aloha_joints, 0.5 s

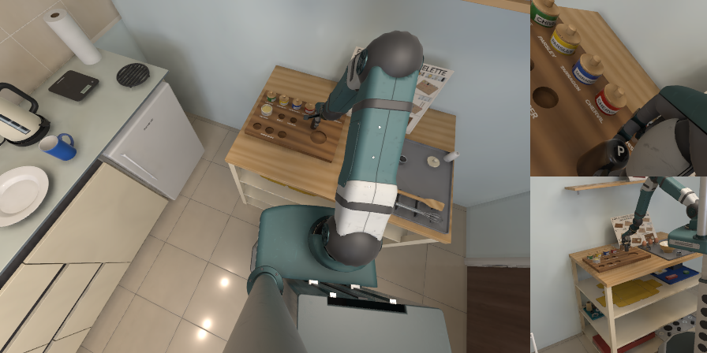R joints 2 49 108 -14 0, 627 -4 959, 0 0 -100, 100 -3 0, 16, tips 15 25 124, 16 68 125, 7 45 62. Torso joints 800. Base. Camera -2 179 1727, 39 4 -92, 10 -100 0
[0.033, 0.850, 1.887, -0.238, -0.008, 0.17, 0.015, 0.025, 0.124, 0.016, 0.068, 0.125, 0.007, 0.045, 0.062, 0.800, 0.000, 0.000, 0.000]

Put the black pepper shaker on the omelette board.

[-0.111, 0.969, 1.657, -0.128, -0.002, 0.01, 0.016, 0.039, 0.121, 0.017, 0.055, 0.122, 0.007, 0.045, 0.062, 0.800, 0.000, 0.000, 0.000]
